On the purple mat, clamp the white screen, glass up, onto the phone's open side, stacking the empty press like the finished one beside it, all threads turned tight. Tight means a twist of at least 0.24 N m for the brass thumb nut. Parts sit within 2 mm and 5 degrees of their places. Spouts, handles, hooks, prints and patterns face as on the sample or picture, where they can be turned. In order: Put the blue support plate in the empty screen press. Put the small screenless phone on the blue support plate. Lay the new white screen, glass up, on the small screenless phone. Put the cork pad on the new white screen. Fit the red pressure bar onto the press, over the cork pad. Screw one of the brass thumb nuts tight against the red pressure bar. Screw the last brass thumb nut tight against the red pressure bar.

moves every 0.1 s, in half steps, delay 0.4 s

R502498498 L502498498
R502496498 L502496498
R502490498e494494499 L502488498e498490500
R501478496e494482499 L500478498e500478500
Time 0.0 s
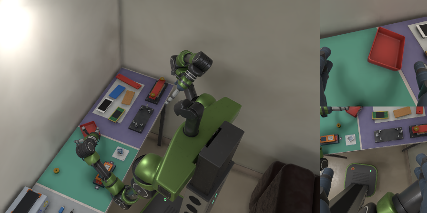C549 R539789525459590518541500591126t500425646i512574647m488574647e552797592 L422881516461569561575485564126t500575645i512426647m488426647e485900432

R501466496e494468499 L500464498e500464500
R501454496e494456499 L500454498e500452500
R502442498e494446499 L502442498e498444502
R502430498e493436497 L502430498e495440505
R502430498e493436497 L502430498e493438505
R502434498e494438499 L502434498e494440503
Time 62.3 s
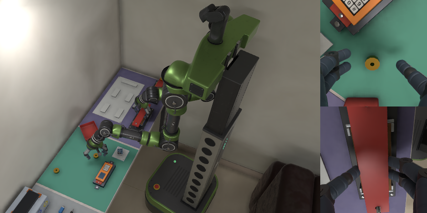C549 R499894573503600499593497463039t500472645i512528646m488528646e598846585 L438894493500600500409500460072t500545645i512456647m488456646e539846492

R506500501
R506504501
R506508499
R506510501
hold
R504510501
hold
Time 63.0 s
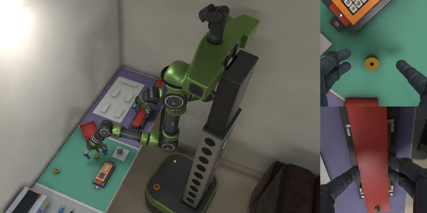C549 R499894573502600499593498463039t500472645i512528646m488528646e599846586 L437894493500600500409500460072t500545645i512456647m488456646e539846492

hold
R506502501
R506496501
R506494499
hold
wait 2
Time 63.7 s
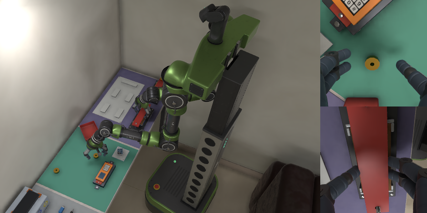C549 R499894573502600499593498463039t500472645i512528646m488528646e599846586 L438894493500600500409500460072t500545645i512456647m488456646e539846492

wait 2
R502498502
hold
R500498502
R500502502
R500504502
R502508502
R504510501
hold
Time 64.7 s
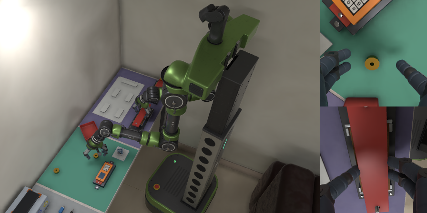C549 R500893573502600499593498463039t500471645i512527646m488527646e599846586 L438894493500600500409500460072t500545645i512456647m488456646e539846492

R502498500
R502498500500500500500
hold
hold
hold
hold
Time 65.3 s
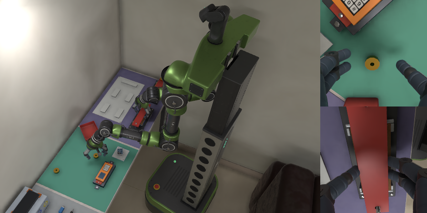C549 R499894573502600499593498463039t500471645i512527646m488527646e599846585 L438894493500600500409500460072t500545645i512456647m488456646e539846492

R504498501
hold
hold
R504498499
R506498499
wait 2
R504500499
hold
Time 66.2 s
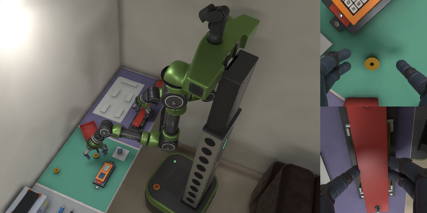C549 R500894573502600499593498463039t500471645i512527646m488527646e599846586 L438894493500600500409500460072t500545645i512456647m488456646e539846492

R504498499
hold
hold
R504500499
hold
R502502500
hold
hold
R502504500t500521493i500484496m500484496
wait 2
R502504502
R502504500
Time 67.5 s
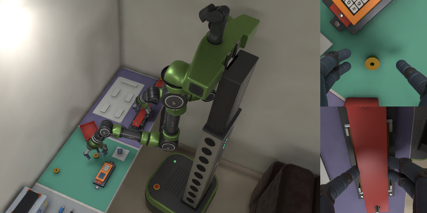C549 R500894573502600499593498463039t500471645i512527646m488527646e599846586 L438894493500600500409500460072t500545645i512456647m488456646e539846492

hold
hold
hold
L496508515t500495500i500504499m500504500
L492520527t500487500i500511499m500512500
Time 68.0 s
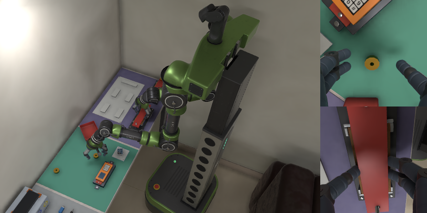C549 R500895573502600499593498463039t500471645i512528646m488528646e599846586 L437894493500600500409500460072t500545645i512456647m488456646e539846492

L489536534502500498500i500512500m500512501
L488548532t500498500i500502500m500502500
L493548521t500494500i500505500m500505500
L497542510t500499500i500501500m500501500
L501528504t500494499i500505499m500505499
L502514502t500499500i500502500m500502500
